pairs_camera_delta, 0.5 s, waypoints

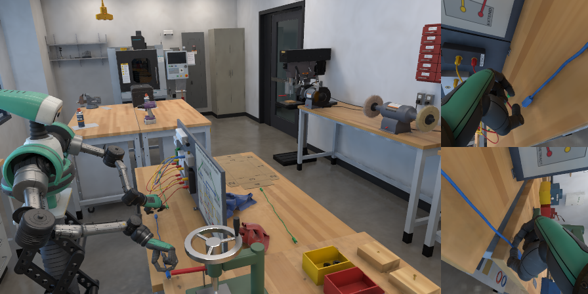R -195 469 1182, 22 92 -32, 95 -13 28, 0, tips 18 38 107, 19 52 108, 7 45 65, -10 42 58, -22 41 53. L -338 338 1649, -11 60 79, -94 20 -28, 7, tips 18 -31 106, 18 -63 108, 6 -44 74, -10 -41 66, -22 -39 59. Base. Camera 854, -4 -95 -31

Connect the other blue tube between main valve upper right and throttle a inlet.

R: position x=+0 y=+0 z=+0 thumb thumb_x=+0 thumb_y=+4 thumb_z=-2 index index_x=+1 index_y=-4 index_z=-2 middle middle_x=+0 middle_y=+0 middle_z=+0 ring ring_x=+0 ring_y=+0 ring_z=+0 little little_x=+1 little_y=+0 little_z=+0 | L: position x=+5 y=+24 z=-5 rotation rx=-0.4 ry=+4.0 rz=+1.2 grip=-1 thumb thumb_x=+0 thumb_y=+0 thumb_z=+0 index index_x=+0 index_y=+0 index_z=+0 middle middle_x=+0 middle_y=+0 middle_z=+0 ring ring_x=+0 ring_y=+0 ring_z=-1 little little_x=+1 little_y=+0 little_z=+0 | base forward=+0 left=+0 turn_left=+0.0
